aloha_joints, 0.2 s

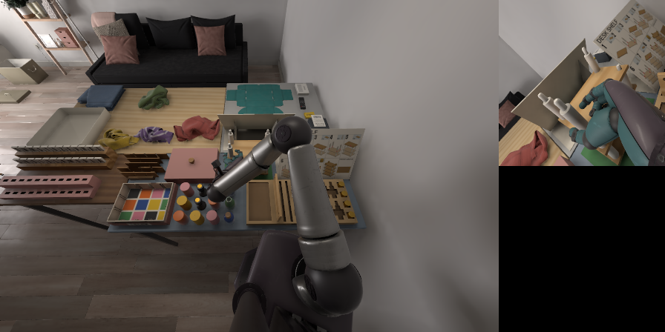R joints -36 67 44 105 50 -96 42, 415 443 230, 68 64 -34, 68 -73 0, 23, tips 15 20 124, 15 73 126, 6 44 74, -10 40 66, -22 39 60. Torso joints 797. Camera 6 183 868, 50 20 -84, 38 -92 0
[-0.633, 1.173, 0.765, 1.830, 0.867, -1.681, 0.728, 0.24, 0.015, 0.020, 0.124, 0.015, 0.073, 0.126, 0.006, 0.044, 0.074, -0.010, 0.040, 0.066, -0.022, 0.039, 0.060, 0.797]

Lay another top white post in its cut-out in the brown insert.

[-0.636, 1.184, 0.757, 1.798, 0.858, -1.661, 0.713, 0.25, 0.015, 0.020, 0.124, 0.015, 0.073, 0.126, 0.006, 0.044, 0.074, -0.010, 0.040, 0.066, -0.021, 0.039, 0.059, 0.797]
